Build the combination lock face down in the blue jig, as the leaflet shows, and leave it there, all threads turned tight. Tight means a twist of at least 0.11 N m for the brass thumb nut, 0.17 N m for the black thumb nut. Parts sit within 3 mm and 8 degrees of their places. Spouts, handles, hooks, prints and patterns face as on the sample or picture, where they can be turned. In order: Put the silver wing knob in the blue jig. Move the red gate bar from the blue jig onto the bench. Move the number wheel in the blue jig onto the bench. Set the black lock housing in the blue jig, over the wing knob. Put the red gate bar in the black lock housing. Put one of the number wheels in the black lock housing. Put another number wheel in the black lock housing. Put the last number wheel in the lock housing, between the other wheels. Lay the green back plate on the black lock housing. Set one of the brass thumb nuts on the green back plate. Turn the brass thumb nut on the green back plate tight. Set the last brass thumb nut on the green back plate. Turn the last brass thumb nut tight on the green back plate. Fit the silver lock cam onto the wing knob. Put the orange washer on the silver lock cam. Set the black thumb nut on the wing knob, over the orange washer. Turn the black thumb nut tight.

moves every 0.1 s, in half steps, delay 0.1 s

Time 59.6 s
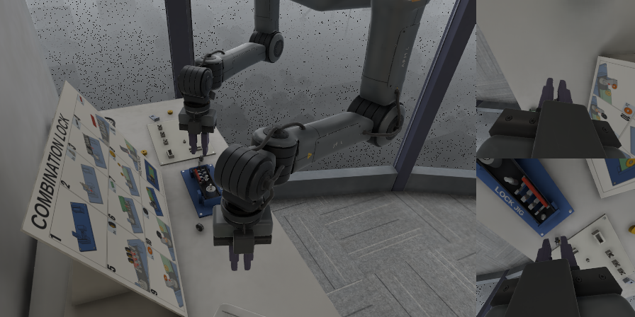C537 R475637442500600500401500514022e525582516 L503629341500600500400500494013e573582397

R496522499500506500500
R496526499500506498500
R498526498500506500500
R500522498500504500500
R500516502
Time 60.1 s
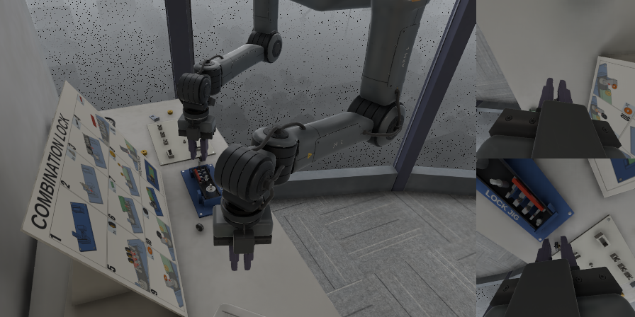C537 R474642441500600500402500518022e523583516 L503629341500600500400500494013e573582397

R500508500
R500502500
hold
R500500500500500500478
hold
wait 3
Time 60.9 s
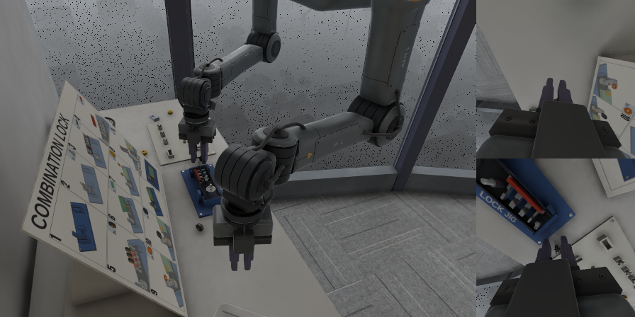C537 R474645441500600500402500519021e523583517 L503629341500600500400500494013e573582397

hold
hold
hold
R500482500
R500462500
R500440500
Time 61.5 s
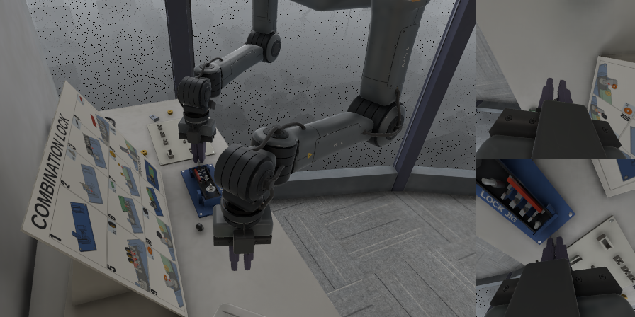C537 R474643441500600500402500519006e523583516 L503629341500600500400500494013e573582397

R500426498498496502500
R502434488491484507500
R506456479486468512500
R508478477487448514500
R506492475491430515500
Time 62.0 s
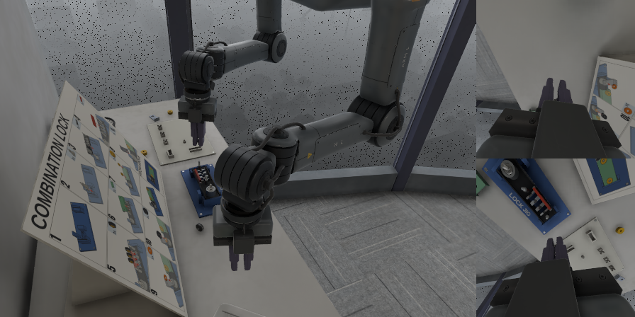C537 R475627439496600494400496506006e527582516 L503629341500600500400500494013e573582397

R508498477498420514500
R507500481504416511500
R507500483507414509500
R509500481506414511500
R509500483506412511500
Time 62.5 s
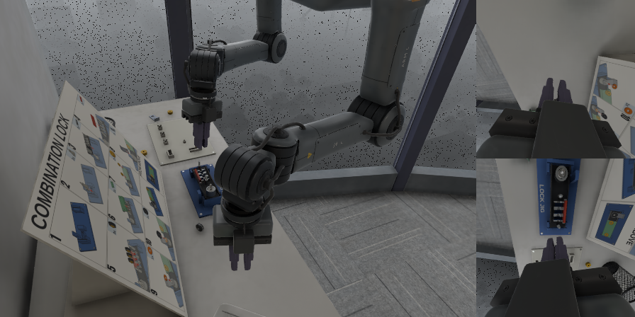C537 R477626433492599487424486437006e527582514 L503629341500600500400500494013e573582397

R507500483507412509500
R509502483507414509500
R509500483508416510500
R509502481513422504500
R512506480518432499500
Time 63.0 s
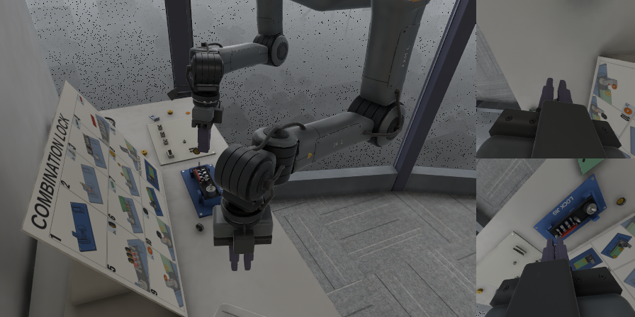C537 R479626429493599488497488401006e527582506 L503629341500600500400500494013e573582397

R513520482517450495500
R510534490516470493500
R504540499511486494500e471504505
R500536500e468506523
R500524502e481504517
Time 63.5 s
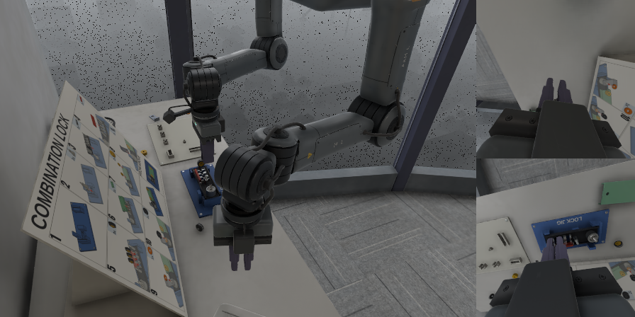C537 R482633425500600501537501407006e524581496 L503629341500600500400500494013e573582397

Re493502507
hold
hold
hold
hold
R500508502
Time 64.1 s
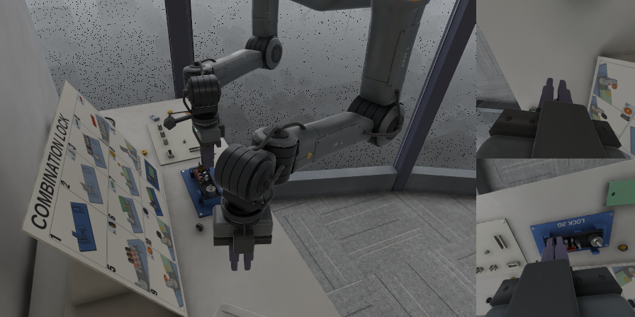C537 R481636425500600501537501407006e521582498 L503629341500600500400500494013e573582397

R499516504500498500500
R499520504
R500518500
R500512498
hold
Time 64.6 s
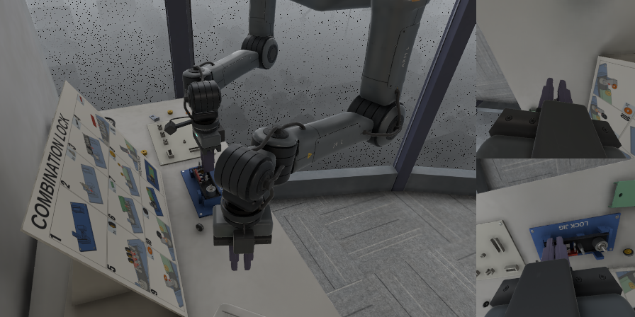C537 R481640426500600501538501407006e518582500 L503629341500600500400500494013e573582397

R500502500
hold
R500502500500500500510
R500502500500500500506
hold
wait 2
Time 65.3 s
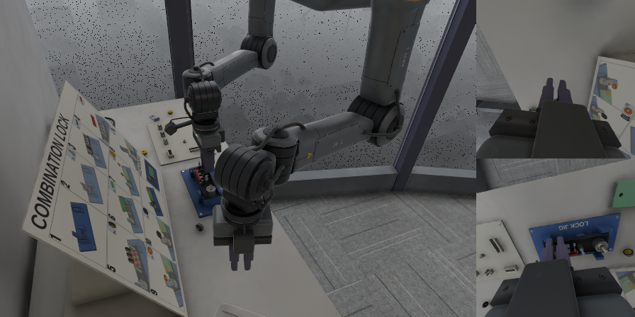C537 R481640425500600500538500407016e518582501 L503629341500600500400500494013e573582397

hold
hold
hold
R500480500 L492502511500492500509
R498460502 L483502526500484500500
R488454520500502500500 L469504547500472500500
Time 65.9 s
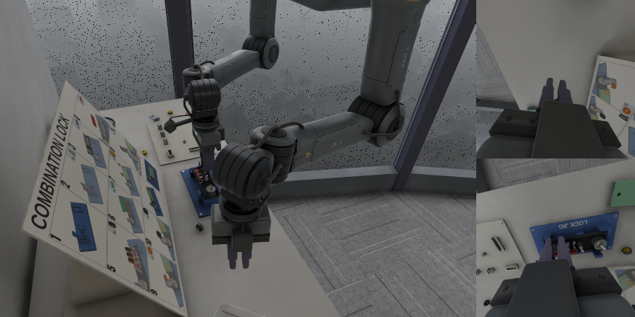C537 R481637425500600500538500407012e519582500 L502629343500600500400500490013e573582397

R474458544500506500500 L456508565500460500500
R457474570500508500500 L447510580502452500500
R448490588500510500500 L443508583502450500500
R445498592500516500500 L443508585500448500500
R448498586502524502500 L444510586500448500500
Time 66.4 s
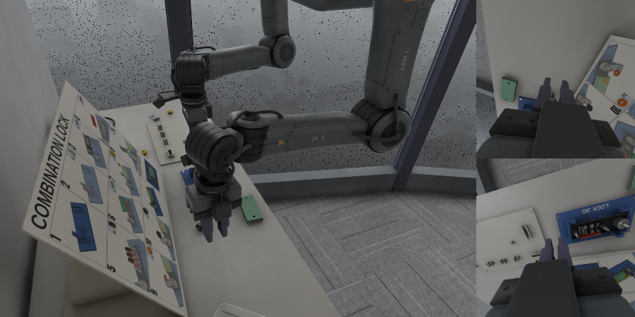C537 R471630442501600500531499405012e531581499 L489631362500600500413500452022e573582392

R454498575502540502500e508502522 L445510582500450500500
R460498564500556500500e506502521 L448512576502454500500
R466498553500572500500 L464522553502468500500
R472498544500582500500 L481528527500482500500
R477500541500588500500 L494518509
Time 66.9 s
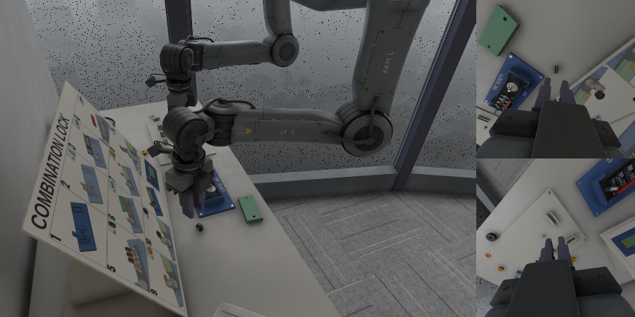C537 R460629461500600500480500402012e534581503 L477636381501600500438500422022e563583389

R477500541502588500500
R475500540502588500500 L500500500
R473498540500588500500
R474498542500588500500 L500500500
R477500541500588500500
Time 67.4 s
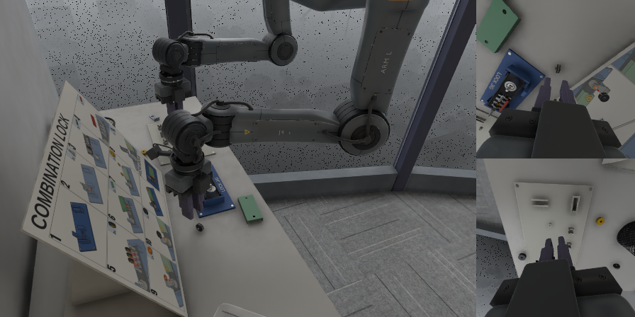C537 R453629472500600500413500450012e534581508 L476637381501600500439500421022e562583390

R477500541500588500500
R477500541500586500500
R480498531500568500500
R486500522502546500500
R494500511502524500500
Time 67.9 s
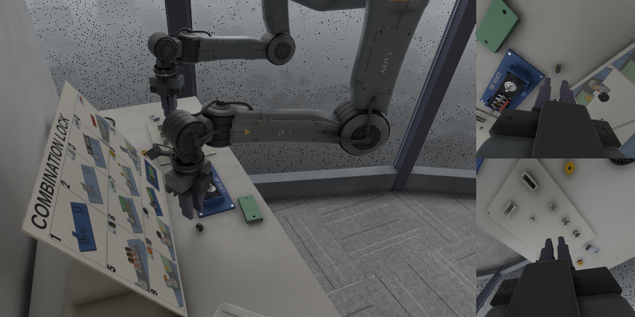C537 R448629482500600499403500522012e533582511 L476637381500600500439500421022e563583390

hold
R500500498
hold
hold
hold
L500510498
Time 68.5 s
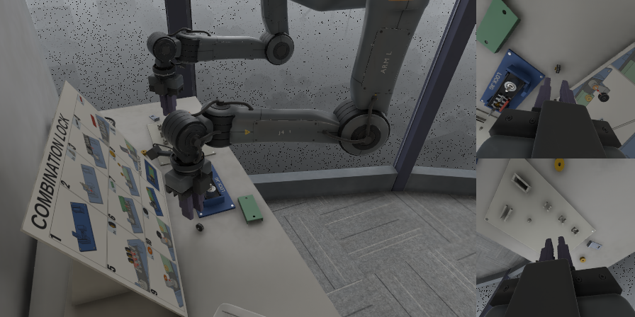C537 R447629482500600500404500529012e532582512 L476637381501600500439500421022e563583390

L501522496
L502528498
L502528498
L502522498
L500516500
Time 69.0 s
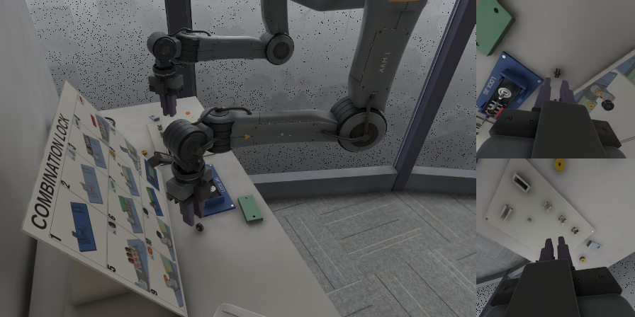C537 R447629482500600500404500529012e532582512 L477642381501600500439500421022e562583394

hold
L500502500
L500500500500500502478
hold
hold
